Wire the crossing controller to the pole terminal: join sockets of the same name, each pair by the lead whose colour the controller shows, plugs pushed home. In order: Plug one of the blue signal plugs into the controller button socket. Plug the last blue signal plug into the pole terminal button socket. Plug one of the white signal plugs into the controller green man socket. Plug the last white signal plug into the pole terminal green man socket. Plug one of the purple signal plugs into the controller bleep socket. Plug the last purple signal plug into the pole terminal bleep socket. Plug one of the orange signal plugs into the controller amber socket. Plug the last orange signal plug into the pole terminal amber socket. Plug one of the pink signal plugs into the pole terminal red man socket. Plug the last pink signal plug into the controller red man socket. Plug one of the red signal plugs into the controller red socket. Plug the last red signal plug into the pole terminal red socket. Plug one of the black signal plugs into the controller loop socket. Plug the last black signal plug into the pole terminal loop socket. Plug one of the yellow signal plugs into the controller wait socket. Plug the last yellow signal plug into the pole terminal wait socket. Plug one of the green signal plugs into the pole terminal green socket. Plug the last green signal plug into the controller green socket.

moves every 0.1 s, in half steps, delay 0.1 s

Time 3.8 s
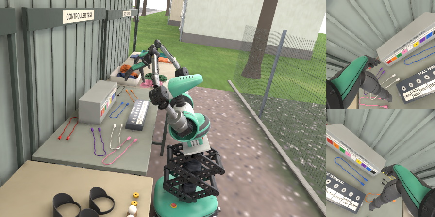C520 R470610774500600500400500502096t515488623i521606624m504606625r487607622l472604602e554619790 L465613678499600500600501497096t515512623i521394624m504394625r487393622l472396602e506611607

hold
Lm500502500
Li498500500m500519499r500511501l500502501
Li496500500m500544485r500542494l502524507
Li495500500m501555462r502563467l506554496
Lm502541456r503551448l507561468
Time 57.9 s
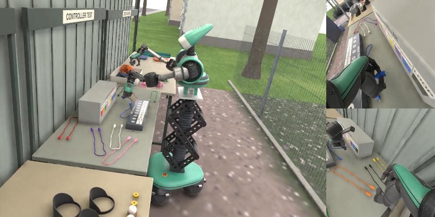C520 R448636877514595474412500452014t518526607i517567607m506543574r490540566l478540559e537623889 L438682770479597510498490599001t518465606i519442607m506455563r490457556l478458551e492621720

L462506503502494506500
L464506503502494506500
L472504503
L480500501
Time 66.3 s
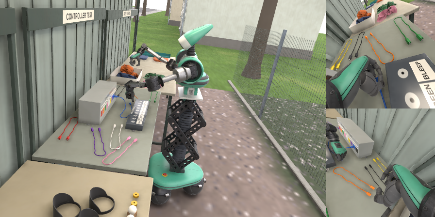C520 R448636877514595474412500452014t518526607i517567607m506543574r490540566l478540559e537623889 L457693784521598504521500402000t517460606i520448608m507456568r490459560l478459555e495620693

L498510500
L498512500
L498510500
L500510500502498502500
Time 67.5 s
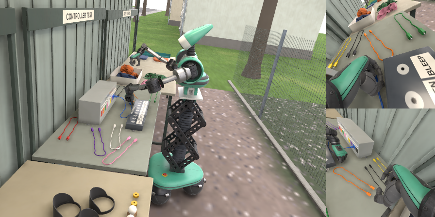C520 R448636877514595474412500452014t518526607i517567607m506543574r490540566l478540559e537623889 L457700784519598505522501402000t517460606i519448608m507456568r490459560l478459555e497624694

L500508500
L500500500t501494497i501506497
Lt502485490i503514490
Lt504477483i505521482m500499499r500500499l500500499
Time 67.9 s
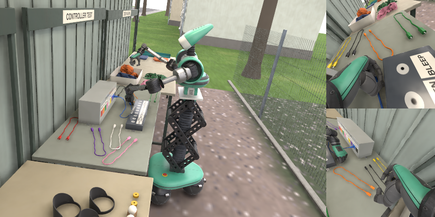C520 R448635877514595474412500452014t518526607i517567607m506543574r490540566l478540559e537623889 L457700784519598505522501402000t518459606i520449608m507456568r490459560l478459555e497624695

Lt504475481i505522480m500500497r500499497l500499498
Li505522482m500500497
Lm500500497r500499497l500499498
L500498498i506522481m500499498l500500498
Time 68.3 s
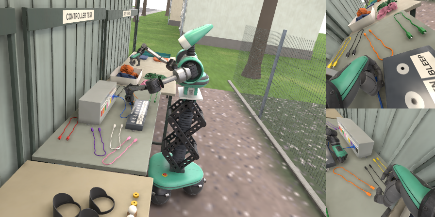C520 R448636877514595474412500452014t518526607i517567607m506543574r490540566l478540559e537623889 L456700784519598505522501402000t517458606i519449608m507456565r490458558l478458553e497624694

L494498496t504479484i504519484
L486498492t504480485i504518485
L480498491500502498500t504479485i504519485l501500500
L476498487i504519484
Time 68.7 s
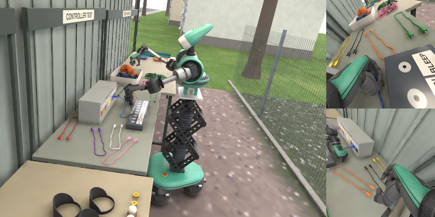C520 R448636877514595474412500452014t518526607i517567607m506543574r490540566l478540559e537623889 L455700783519598505522501402000t517458606i519449608m507455564r490458556l478459551e497624695

L476498487
L476498487t504481487i504518486
L484488492t504481486i504518485m500500501r499500501l500500501
L494472498t504483487i504516487m500499498r499499498l500499499
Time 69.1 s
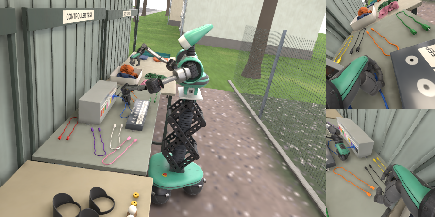C520 R448636877514595474412500452014t518526607i517567607m506543574r490540566l478540559e537623889 L450700781520598505521501402000t517458606i519449608m507455564r490458556l479459551e496625696

L500456500t503487490i503513490l500499498
L500448498t502489492i503510492l500500499
L500446498t502495494i502504494m500501501r500501501l501501501e493468482
L500444500t501507499i500491499m500501504r500502507l501502505
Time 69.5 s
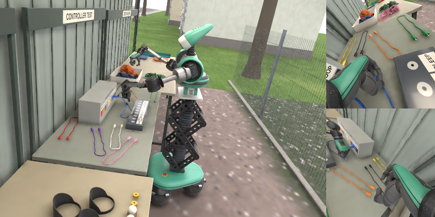C520 R448636877514595474412500452014t518526607i517567607m506543574r490540566l478540559e537623889 L449689780519598505521501402000t517458605i520449607m507455562r490457555l478458550e495620693

L502444500500500500500t500517502i498482501m500502511r501504507l501503508
L500446500t499517503i498482502r500501508
L500456500t499513503i498489502m499501507
L500468500t500504500i499497500m499500503r500499503l500500502
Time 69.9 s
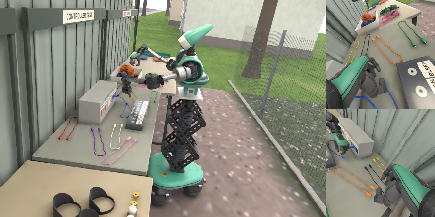C520 R448636877514595474412500452014t518526607i517567607m506543574r490540566l478540559e537623889 L449679781519598505521501402016t517475607i519430608m506457573r490460564l479461558e494615690

L500482500r500500502
Li499501500
Lt500499500
Li500501500
hold
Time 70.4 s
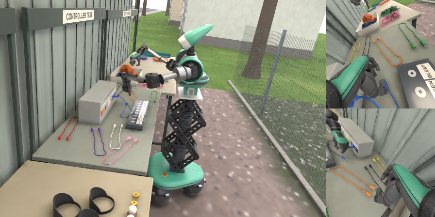C520 R448636877514595474412500452014t518526607i517567607m506543574r490540566l478540559e537623889 L449676781520598505521501402016t517475607i517431608m506457574r490460566l478461559e494614690

hold
L502488500t500499500i500501500
L502472500
L500444498
L500422500e496460488
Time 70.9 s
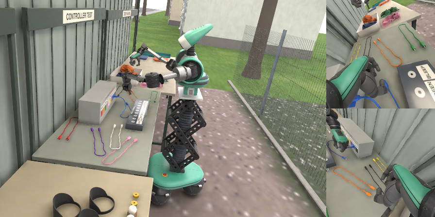C520 R448636877514595474412500452014t518526607i517567607m506543574r490540566l478540559e537623889 L449673781520598505521501402015t517474607i517432608m506457574r490460566l478461559e494613689

L500412500e494454490
L500416500
L502436500
L502458500
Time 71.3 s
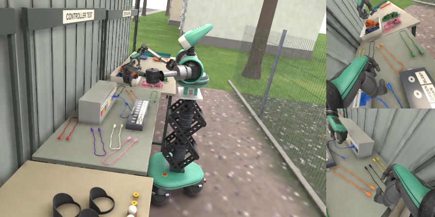C520 R448636877514595474412500452014t518526607i517567607m506543574r490540566l478540559e537624889 L449655781519598505521501402015t517474607i517432608m506457574r490460566l478461559e493605687

L500480500
hold
hold
B500501500
B500508500
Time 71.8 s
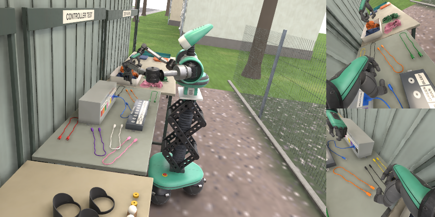C520 R448636877514595474412500452014t518526607i517567607m506543574r490540566l478540559e537624889 L449652781520598505521501402015t517474607i517432608m506457574r490460566l478461559e493603687

B501521500
B502535500
B502547500
B502555500
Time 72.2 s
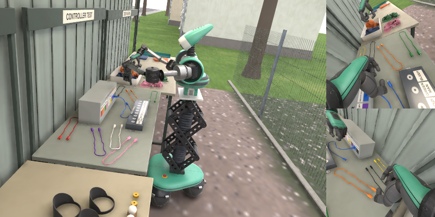C520 R448636868514595473412499452014t518526607i517567607m506543574r490540566l478540559e536624876 L449652772520598505521500402015t517474607i517432608m506457574r490460566l478461559e492603674

B502557500
L502498498 B502553500
B502544500
B502532500
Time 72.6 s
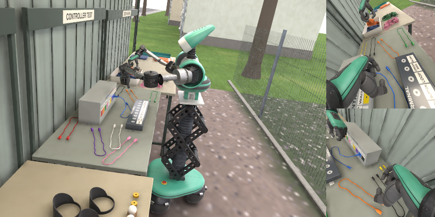C520 R446635845514596474412500452014t518526607i517567607m506543574r490540566l478540559e535624859 L447652749520598506521501402015t517474607i517432608m506457574r490460566l478461559e491603657

B501518500
hold
hold
hold
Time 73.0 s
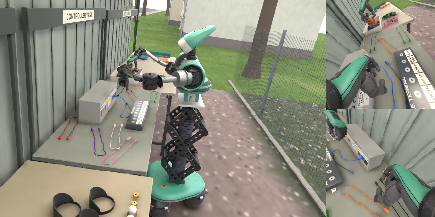C520 R445635836514596474412500452014t518526607i517567607m506543574r490540566l478540559e534624849 L447652740520598506521502402015t517474607i517432608m506457574r490460566l478461559e491603647

hold
hold
hold
hold
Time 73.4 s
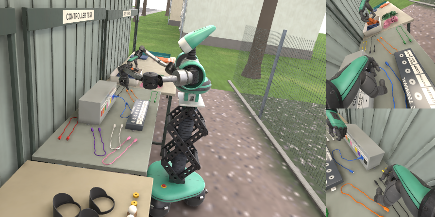C520 R446636838514595474412500452014t518526607i517567607m506543574r490540566l478540559e534624850 L447652742520598505521501402015t517474607i517432608m506457574r490460566l478461559e491603648

hold
hold
L500494504500494500500
L500490506500488500500
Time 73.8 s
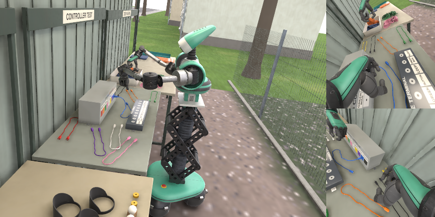C520 R446636837514595474412500452014t518526607i517567607m506543574r490540566l478540559e534624850 L447652741520598505521501402015t517474607i517432608m506457574r490460566l478461559e491603647

L500490510500476500500
L500490516502464500500
L501492524502452498500
L501496530502446498500
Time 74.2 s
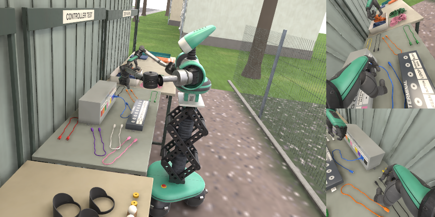C520 R446636837514595474412500452014t518526607i517567607m506543574r490540566l478540559e534624850 L447650744519598510541502409015t517474607i517432608m506457574r490460566l478461559e491600645

L499498536502446500500e492466512
L499502542502446500500
L499506546502444498500
L499512548502442498500
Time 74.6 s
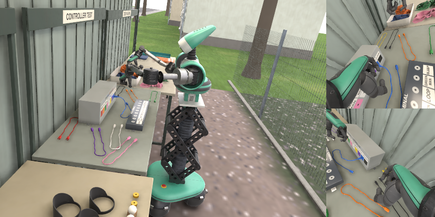C520 R446636837514595474412500452014t518526607i517567607m506543574r490540566l478540559e534624850 L446650751515597517568502427015t517474607i517432608m506457574r490460566l478461559e490595647

L499516550502444500500
L499520550502444500500
L501528550502444500500
L501534550504444500500
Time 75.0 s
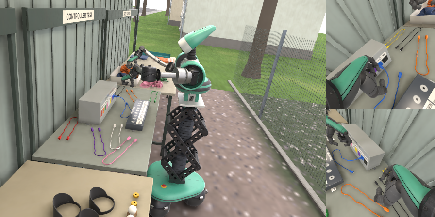C520 R446636837514595474412500452014t518526607i517567607m506543574r490540566l478540559e534624850 L446653762508597523591502459015t517474607i517432608m506457574r490460566l478461559e486595658

L499540546504444500500e490526578
L501548542502444500500e494528586
L501556538502444500500e500534588
L503566534502444498500e508544588
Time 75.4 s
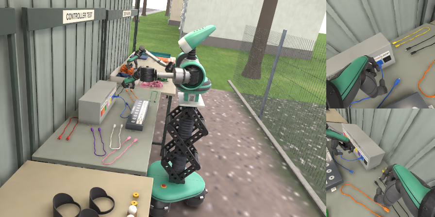C520 R446635837514596474412500452014t518526607i517567607m506543574r490540566l478540559e534623850 L446661771499597526600501498015t517474607i517432608m506457574r490460566l478461559e484600674

L501578528502448498500e518564582
L503590522502456500500e530590569
L502598512500472500500e539604545
L500592504e541596527
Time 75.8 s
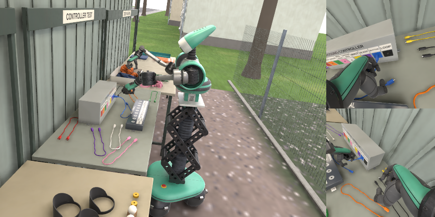C520 R446636837514595474412500452014t518526607i517567607m506543574r490540566l478540559e534624850 L446677778491596526594500533015t517474607i517432608m506457574r490460566l478461559e488614690

L500572500e534572509
L502546498e526548503
L500520498e514524500
hold
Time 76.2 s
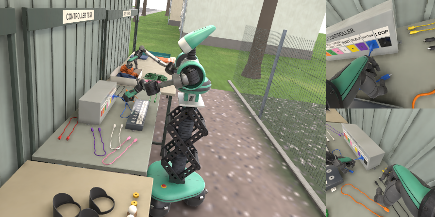C520 R446635837514595474412500452014t518526607i517567607m506543574r490540566l478540559e534623850 L446693778490596525592500538015t517474607i517432608m506457574r490460566l478461559e495630694

hold
hold
L500500498
hold
hold
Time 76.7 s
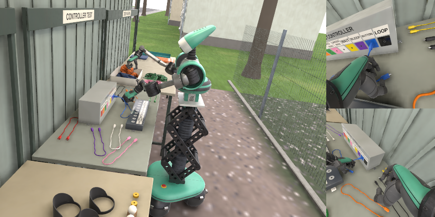C520 R446636837514595474412500452014t518526607i517567607m506543574r490540566l478540559e534623850 L446693778490596525593500538015t517474607i517432608m506457574r490460566l478461559e495630694

hold
L500504502
L498510506500498500500
L496518508502498502500
L496522508e512516512
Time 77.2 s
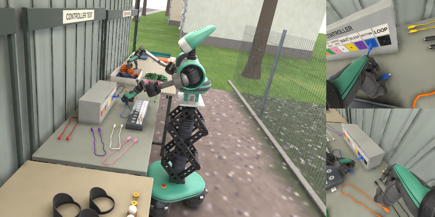C520 R446636837514595474412500452014t518526607i517567607m506543574r490540566l478540559e534623850 L446694779489596525592500539015t517474607i517432608m506457574r490460566l478461559e496631696

L498522504e514520508
L500520502e514518506
L500516500e510512504
L500512500t500498500i500503500
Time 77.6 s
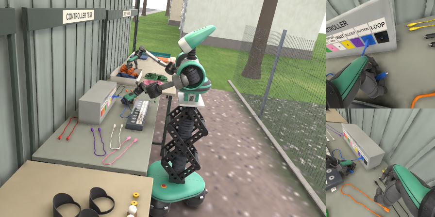C520 R446636837514595474412500452014t518526607i517567607m506543574r490540566l478540559e534624850 L445699780489596526592500539015t517474607i517432608m506457574r490460566l478461559e498634697

L500506500t500496500i500505500
Lt500496500i500505500
Li501505500
Lt500498500i501505500
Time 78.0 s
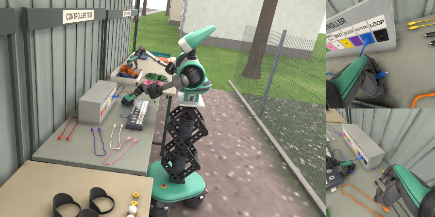C520 R446635837514595474412500452014t518526607i517567607m506543574r490540566l478540559e534624850 L445700780488596526592501539010t518471606i518436608m506457574r490460566l478461559e499635697

Lt500498500i501505500
Lt500497500i500505500
Lt500497499i500504498
Lt501487494i502513492m500500498r500500497l501499498
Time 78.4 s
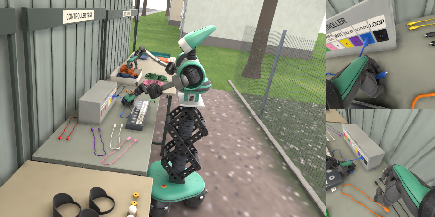C520 R446636837514595474412500452014t518526607i517567607m506543574r490540566l478540559e534624850 L445700780488596526592501539006t518469606i518440608m506457574r490460566l478461559e499635697

Lt503478487i505520485m501500497
Lt503476485i505521484m501500497r500500497l501500497
Lt503475485i505521486m500500497r500500497l500500498
Lt502479488i504519489m500500497r500500497l500500498
